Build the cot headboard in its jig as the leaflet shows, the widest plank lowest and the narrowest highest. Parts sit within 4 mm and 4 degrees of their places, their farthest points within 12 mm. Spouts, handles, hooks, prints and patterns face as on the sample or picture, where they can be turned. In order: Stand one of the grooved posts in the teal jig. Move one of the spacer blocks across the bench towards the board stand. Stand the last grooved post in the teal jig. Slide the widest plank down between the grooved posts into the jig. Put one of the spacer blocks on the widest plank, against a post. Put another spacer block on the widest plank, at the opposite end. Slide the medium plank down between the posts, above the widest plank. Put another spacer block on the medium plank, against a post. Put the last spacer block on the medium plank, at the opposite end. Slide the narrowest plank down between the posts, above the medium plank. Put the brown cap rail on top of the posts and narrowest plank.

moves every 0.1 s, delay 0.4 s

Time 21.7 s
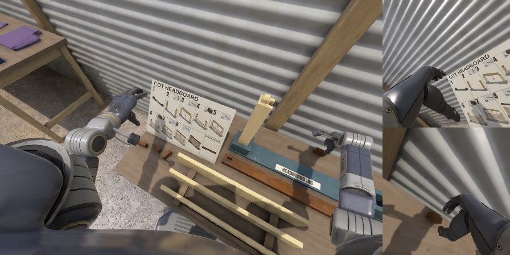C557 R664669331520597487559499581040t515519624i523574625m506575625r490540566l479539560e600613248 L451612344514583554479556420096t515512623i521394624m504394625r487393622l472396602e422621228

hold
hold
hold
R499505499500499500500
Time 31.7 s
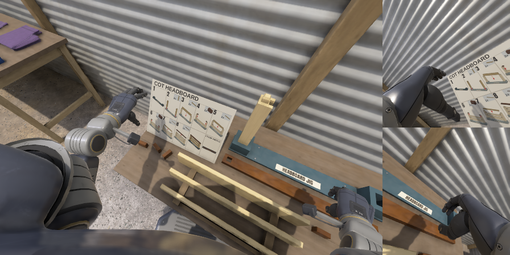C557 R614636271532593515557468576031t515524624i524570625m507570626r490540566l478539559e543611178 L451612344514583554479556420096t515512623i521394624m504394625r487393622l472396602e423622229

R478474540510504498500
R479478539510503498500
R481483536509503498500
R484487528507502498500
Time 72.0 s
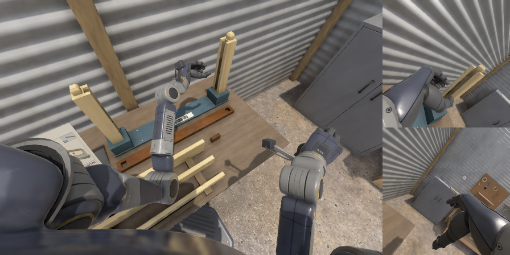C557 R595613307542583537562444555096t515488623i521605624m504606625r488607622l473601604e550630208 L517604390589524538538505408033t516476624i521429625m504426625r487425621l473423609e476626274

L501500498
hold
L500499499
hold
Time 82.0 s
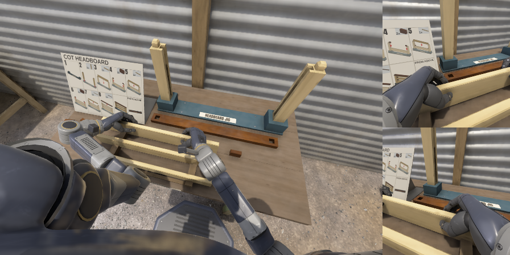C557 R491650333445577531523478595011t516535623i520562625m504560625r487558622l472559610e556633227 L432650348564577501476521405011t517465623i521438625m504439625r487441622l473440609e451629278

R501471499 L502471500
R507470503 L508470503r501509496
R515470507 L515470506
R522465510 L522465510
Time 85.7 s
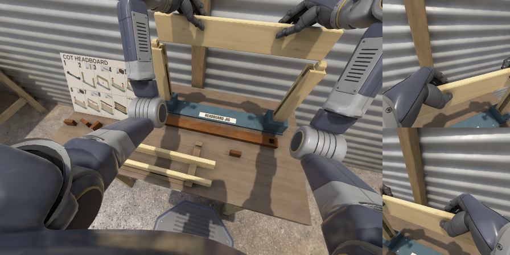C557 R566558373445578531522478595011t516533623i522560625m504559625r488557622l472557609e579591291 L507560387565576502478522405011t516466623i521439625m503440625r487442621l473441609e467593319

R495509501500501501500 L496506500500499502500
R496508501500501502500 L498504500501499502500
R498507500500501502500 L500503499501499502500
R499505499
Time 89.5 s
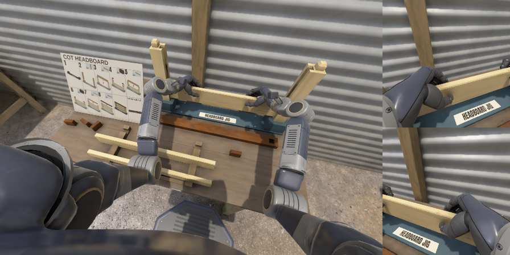C557 R565632373444577531522478595023t516527624i521567626m504565625r488564622l472565609e566624262 L507632388564577503477522405023t515472624i522433625m503435625r487435621l473435609e461624288

L499472499
L500483499
L500494499
hold
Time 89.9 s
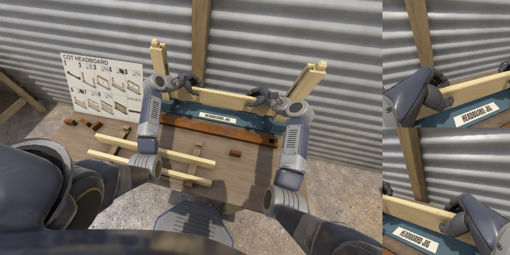C557 R565632373444577531523478595024t515527624i521566625m504566625r488566622l472568609e566624262 L507625388564577503478522405030t515476624i521431625m504431625r487430621l473428609e462623291

hold
hold
hold
R499498499 L499499499
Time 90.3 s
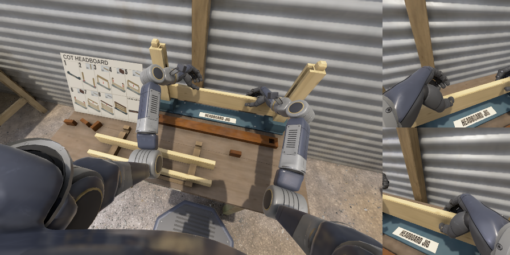C557 R565632373444577531523478595024t515527624i521566625m504566625r488566622l472568609e566624262 L507619388564577503478522405030t515476624i521431625m504431625r487430621l473428609e462622293

hold
L499499499
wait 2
Lt500501501i500498501m500499500
Lt500508502i500489502m500494501r501505498l500501500
Lt500521502i501478502m501482502r501518486l503514495
Lt500530499i502470499m502471501r502529467l506530480
Lt500527497i502477497m502471499r502522457l506530462
Li501486497r501510465l502516462
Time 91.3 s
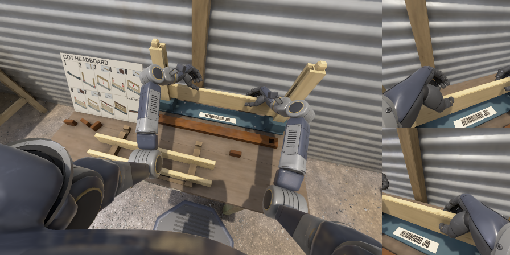C557 R565632373444577531523478595024t515527624i521566625m504566625r488566622l472568609e566624262 L506619388564577503478522405031t515477624i521430626m504430625r487430621l473428609e462622293

Lr501502482l500503474
Ll500500490
Lr500500498l501500498
R500494499t500497500i500504500m500504500r500504500l501504500 L498499492500500501500t500488501i500508500m500508499r500499496l501500497
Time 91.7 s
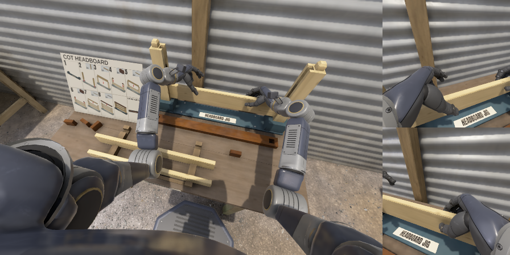C557 R565632373444577531523478595024t515527624i521566625m504566625r488566622l472568609e566624262 L506619388564577503478522405090t515506625i523399626m506402627r489459588l478458588e462622293

R500485499 L494499480500500504500t500484501i500512500m500512499
R500478499t500497500 L489499467500499506500t500486501i500512500m500511500
R500475499l500501500 L482498457501499508500t500488500i500512500m500512500
R500477499 L474498454501499510500t500487500i500513500m500512500
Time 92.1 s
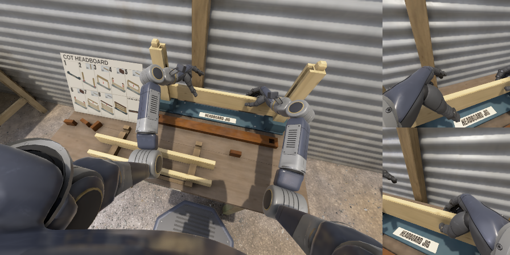C557 R565632373444577531523478595024t515527624i521566625m504566625r488566622l472568609e566624262 L506619388564577503478522405096t515512623i523396625m506394626r490461570l479462563e462622293

R500483499 L467498458500498512500t500487500i500512500m500512500
R499490499 L460499466500498512500t500490500i500510500m500512500
R499495500 L453499474500499511500t500498500i500505500m500505500
L449499483500499511500t500498500i500503500m500505500
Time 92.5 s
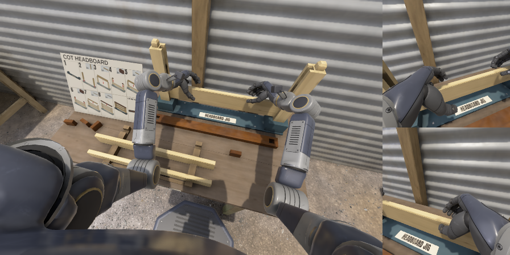C557 R565623374444577531523478595031t515524624i521570625m504570625r488570622l473572609e567622266 L500619372555583505477521405066t515493625i523413625m506411625r490460566l479461560e458628281

L447499492500498511500t500496499i500503499r500500499
R500500499 L445500498500498510500t501482497i500509499m500509498r500500497l500500498
L445499501500499510500t500496499i500502500m500503499r500500499l500499500
L446499501500499510500t500504501i500497501m500499501r500500501
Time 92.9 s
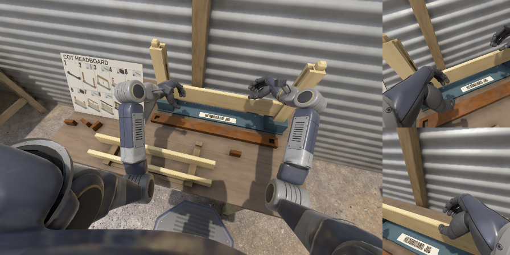C557 R565619374444577531523478595031t515524624i521570625m504570625r488570622l473572609e567621267 L481619359540591507477517404044t515483625i523425625m506422625r490460566l479461560e455630275

L446499502500498509500l500500501
L447500502500498509500m500498501
L447500502500499510500t500502500
L447499502500499510500
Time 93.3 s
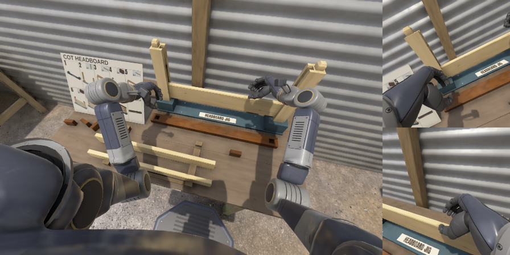C557 R565619374444577531523478595031t515524624i521570625m504570625r488570622l473572609e568621267 L457619358525596508476514404029t515473623i523430625m506429624r490460565l479461559e451629280

L447499502501498509500
L447499502501498509500
L447499502501499510500
L447499501500498510500
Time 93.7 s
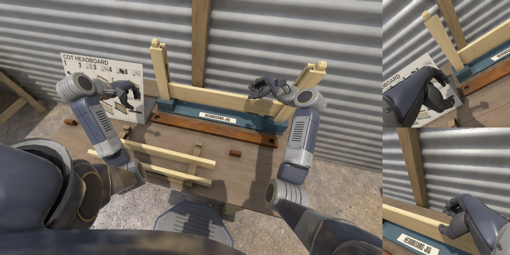C557 R565619374444577531523478595031t515524624i521570625m504570625r488570622l473572609e568621267 L433620360512599508477511403039t515480624i523426626m506426626r490460566l479461560e445626286

L447500501500498509500
L447500502501498509500
L447499502501498510500
L447499502501499510500
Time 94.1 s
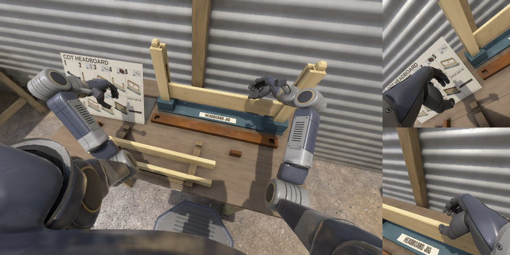C557 R565619374444577531523478595031t515524624i521570625m504570625r488570622l473572609e568621267 L409620361498600509478508403040t515480624i523426626m506426626r490460566l479461560e438622291

L448499502501499510500
L448502502501498510500
L449506502501498511500
L451514501501498512500
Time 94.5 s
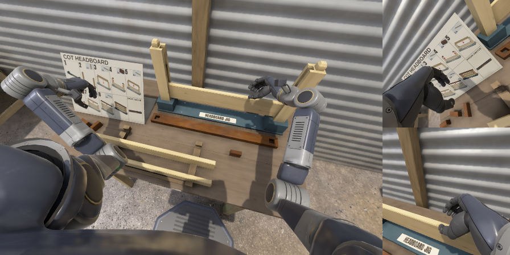C557 R565619374444577531523478595031t515524624i521570625m504570625r488570622l473572609e568621267 L387620362486599509479506402040t515480624i523426626m506426626r490460566l479461560e431619294

L455523501501498512500
L463533501501498513500
L472542501501497513500
L482546501501498512500
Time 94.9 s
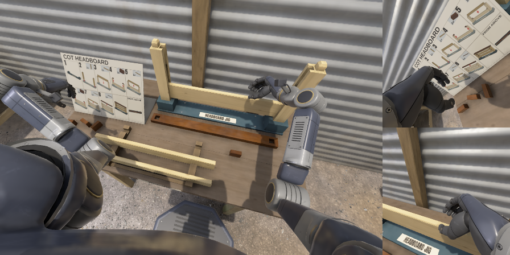C557 R565619374444577531523478595031t515524624i521570625m504570625r488570622l473572609e568621267 L361622363469595510481504402040t515480624i523426626m506426626r490460566l479461560e421613295

L492544500501499510500
L498537499501499508500
L501526500501499505500
L502514500501499503500
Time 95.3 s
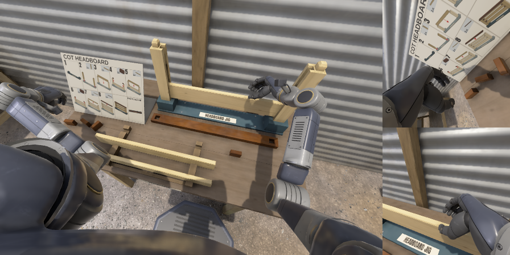C557 R565619374444577531523478595031t515524624i521570625m504570625r488570622l473572609e568621267 L344638363452587508484501401040t515480624i523426626m506426626r490460566l479461560e421616291

L502505499
L502501499500500500500
L501499499
hold
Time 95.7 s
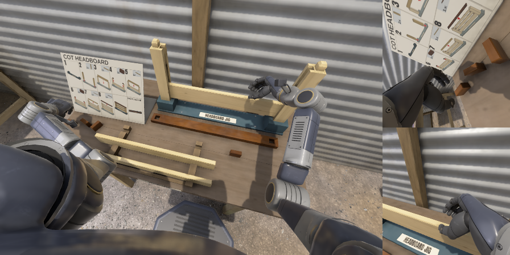C557 R565619374444577531523478595031t515524624i521570625m504570625r488570622l473572609e568621267 L342651364444582508485500401040t515480624i523426626m506426626r490460566l479461560e424619288

hold
hold
L501498499
R502499498
L501498499
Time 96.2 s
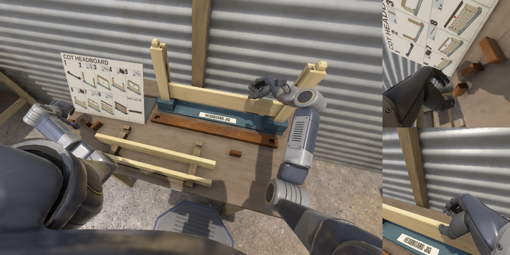C557 R565619374444577531523478595031t515524624i521570625m504570625r488570622l473572609e568621267 L343653364443582508485500401040t515480624i523426626m506426626r490460566l479461560e425620288

R501500499
hold
L501500499
L501505499
L501510500
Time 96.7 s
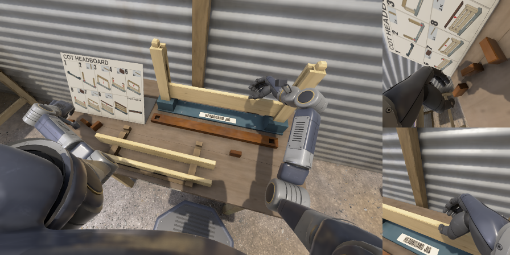C557 R566619374444577531523478595031t515524624i521570625m504570625r488570622l473572609e568621267 L343652364443582508485500401040t515480624i523426626m506426626r490460566l479461560e425620288

L500514500
L500515500t500496500i500505500m500505500
L501516500t500488500i500513500m500513500
L501514500t500488500i500513500m500513500
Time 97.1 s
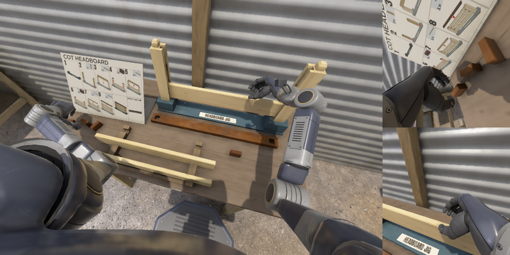C557 R565619374444577531523478595031t515524624i521570625m504570625r488570622l473572609e568621267 L343655364443582508485500401040t515480624i523426626m506426626r490460566l479461560e425620287

L501511499t500489500i500513500m500512500
L500507499i500507499m500506499
L501504499t500497499i500503499
Lt502485495i499506497m500506496r500499498l500500498
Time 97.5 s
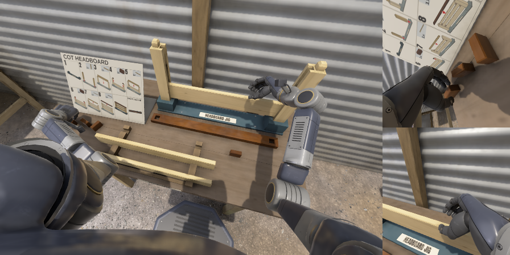C557 R565619374444577531523478595031t515524624i521570625m504570625r488570622l473572609e568621267 L343662364443582508485500401024t515473624i523434626m506434626r490460566l479461560e425621287

Lt504475489i498511495m499511494r500500497l501500497
Lt504472488i498512495m499512494r500500497
Lt504472489i498514495m499514494r500500497l501499497
L501497500r500500497
